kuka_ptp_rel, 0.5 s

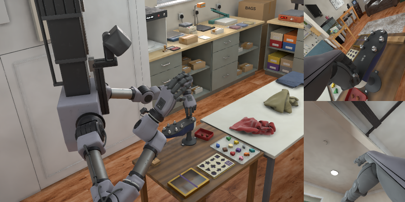R joints 14 71 139 -41 -36 125, 429 -271 720, 91 40 9, 0 -23 97, 96, tips 15 -12 123, 26 105 124, 5 106 125, -16 106 122, -40 102 103. L joints 61 22 36 48 -106 -97, 609 394 191, 0 0 -100, -5 100 0, 9, tips 14 -33 124, 21 -58 126, 5 -58 125, -12 -43 56, -28 -40 51. Torso joints 470. Base. Camera 178 -1334 1232, 10 88 -46, 99 -15 -7

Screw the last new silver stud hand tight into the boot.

R: PTP_REL {A1 -0.13, A2 0.37, A3 -0.08, A4 -0.36, A5 -0.14, A6 0.62}
L: PTP_REL {A1 -1.55, A2 0.43, A3 2.99, A4 1.28, A5 0.30, A6 2.87}
L: GRIP(11.5)
L: SET_thumb({thumb_x -2.7, thumb_y 22.9, thumb_z 9.0})
L: SET_index({index_x 0.9, index_y -14.7, index_z 5.2})
L: SET_middle({middle_x 0.0, middle_y -10.0, middle_z 4.4})
